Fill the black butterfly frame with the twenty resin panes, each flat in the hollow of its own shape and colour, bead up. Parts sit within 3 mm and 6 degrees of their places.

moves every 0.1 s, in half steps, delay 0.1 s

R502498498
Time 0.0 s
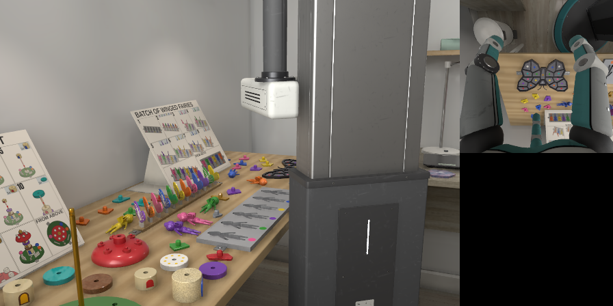C512 R594536633500600500402500481158t500410647i585472647m553573647r447573647l415472647e576401564

B499500505
B496500517
B492500532
B489500547
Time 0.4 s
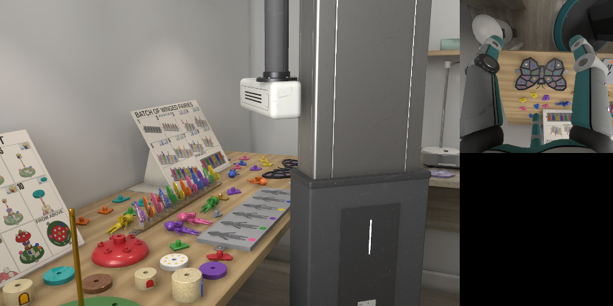C512 R590537633500600500403500478158t500410647i585472647m553573647r447573647l415472647e575401563

B487499558
B485499565
B485499567
B486499565
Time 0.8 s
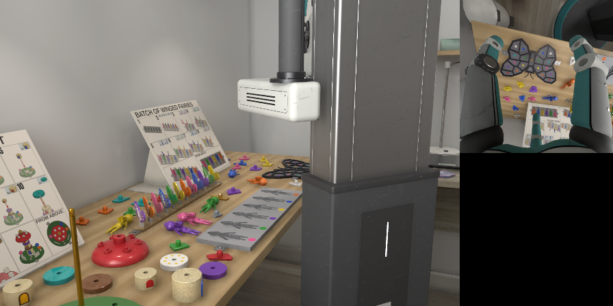C512 R569536629500600500408500460158t500410647i585472647m553573647r447573647l415472647e567401558

B487499559
B489500549
B492500535
B496500519
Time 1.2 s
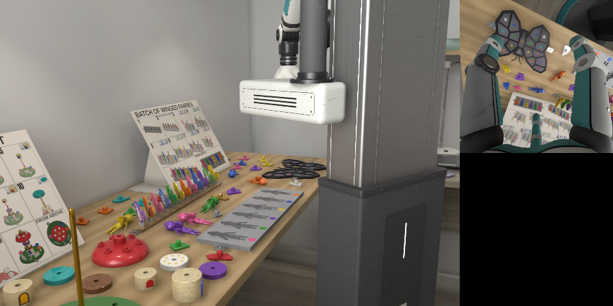C512 R550536622500600500416500446158t500410647i585472647m553573647r447573647l415472647e560401552

hold
hold
hold
hold
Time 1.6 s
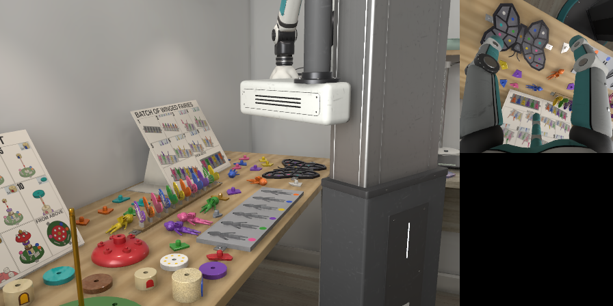C512 R548536621500600500417500444158t500410647i585472647m553573647r447573647l415472647e558401551

hold
R499504496t500503500i497501500m498497500r502497500l503501500
R495510495t500507500i493502500m496494500r504494500l507502500
R490516494500498500500t500510500i491503500m494492500r506492500l509503500
R490520492502496500500t500510500i490503500m494492500r506492500l510503500
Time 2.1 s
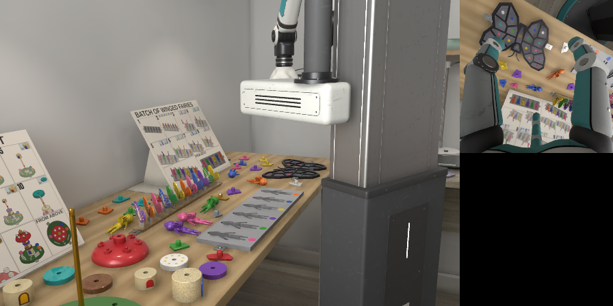C512 R548538621500600500417500444156t500414647i582473647m551570647r449570647l418473647e558401551

R490522492t500509500i490503500m494492500r506492500l510503500
R490522492500498502500t500506500i490503500m494492500r506492500l510503500
R490522492500496502500t500505500i490504500m494491500r506491500l510504500
R488522492t500505500i490504500m494491500r506491500l510504500
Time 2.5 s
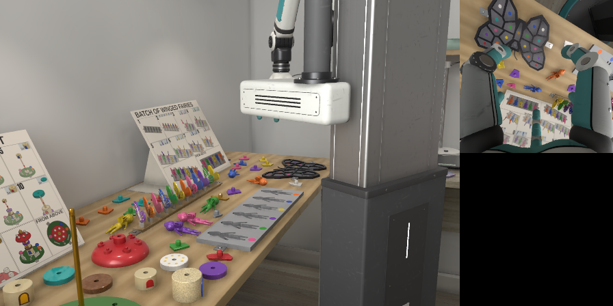C512 R545543620500600500418500442131t500426647i570477647m543559647r457559647l430477647e557403554

R488522491500498500500t500507500i490504500m494491500r506491500l510504500
R488522491500498500500t500508500i489503500m493491500r507491500l511503500
R490522494500498500500t500508500i489503500m493491500r507491500l511503500
R490522492500496500500t500508500i489503500m493491500r507491500l511503500
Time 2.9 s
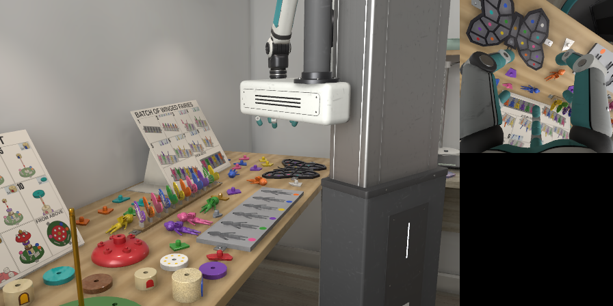C512 R542548618500600500420500441109t500433647i558482647m536549647r464549647l442482647e555405557

R488520492t500509500i489504500m493491500r507491500l511504500
R488520492500498500500t500509500i489504500m493491500r507491500l511504500
R490522492500498500500t500509500i489504500m493490500r507490500l511504500
R490522494t500509500i489504500m493490500r507490500l511504500
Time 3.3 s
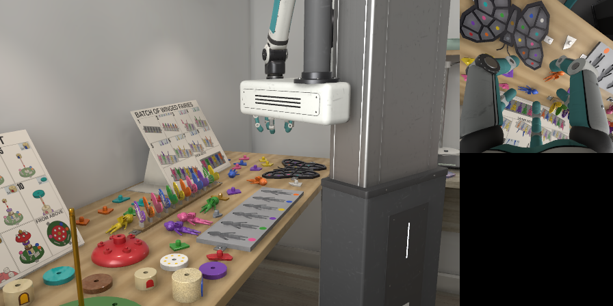C512 R539553617500600500421500439084t500444647i545486647m528538647r472538647l455486647e553407560

R490522492500498500500t500510500i489504500m493490500r507490500l511504500
R488522492500496500500t500511500i488504500m493490500r507490500l512504500
R488522492t500511499i488503499m493490499r507490499l512503499
R490522492500498502500t500511499i488503499m493490499r507490499l512503499
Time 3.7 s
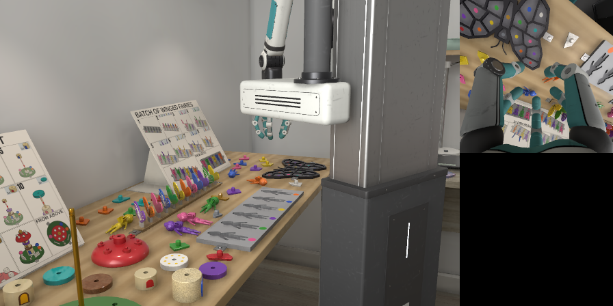C512 R537558616501600500422500437057t500456647i532490647m519527647r481527647l468490647e550410563

R490522492500496502500t500511500i494502500m496495500r504495500l506502500
R488522492t500511500i495502500m497496500r503496500l505502500
R488522492500498500500t500511500i496502500m497496500r503496500l504502500
R488520494500498500500t500511500
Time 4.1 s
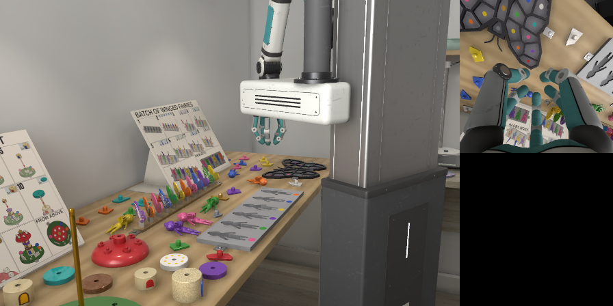C512 R534564614500600500423500436035t500470647i522493647m513519647r487519647l478493647e548413566

R492518494500498500500t500506497i489504495m493490495r507490495l511504495
R494514493t500501500i499500500m499499500r501499500l501500500
R497508495t500501501
R498504498t500506498i494502497m496495497r504495497l506502497
